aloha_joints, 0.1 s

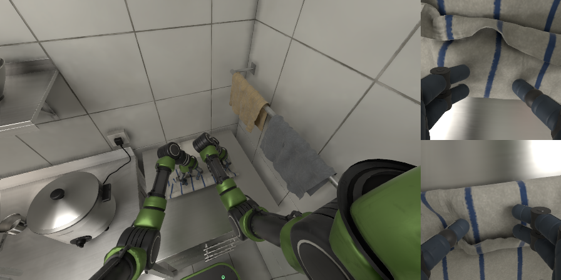R joints -6 19 83 -42 -109 -98, 550 -240 323, -14 -1 -99, 0 100 -1, 45, tips 0 -32 146, 12 30 147, -12 30 146. L joints -25 28 70 39 -86 119, 551 -85 323, -14 0 -99, 0 -100 0, 45, tips 0 31 146, 12 -30 146, -12 -30 147. Torso joints 698. Base. Head -20 48. Camera 109 -28 1115, 63 -23 -75, -34 -94 0
[-0.440, 0.483, 1.219, 0.678, -1.495, 2.080, 0.35, 0.000, 0.031, 0.146, 0.012, -0.030, 0.146, -0.012, -0.030, 0.147, -0.108, 0.334, 1.446, -0.733, -1.905, -1.717, 0.35, 0.000, -0.032, 0.146, 0.012, 0.030, 0.147, -0.012, 0.030, 0.146, 0.698, 0.000, 0.000, 0.000, -0.347, 0.838]

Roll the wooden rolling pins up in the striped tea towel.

[-0.431, 0.517, 1.144, 0.683, -1.469, 2.046, 0.35, 0.000, 0.032, 0.146, 0.012, -0.030, 0.146, -0.012, -0.031, 0.147, -0.106, 0.367, 1.378, -0.724, -1.878, -1.693, 0.35, 0.000, -0.031, 0.146, 0.012, 0.030, 0.147, -0.012, 0.031, 0.147, 0.698, 0.000, 0.000, 0.000, -0.347, 0.838]
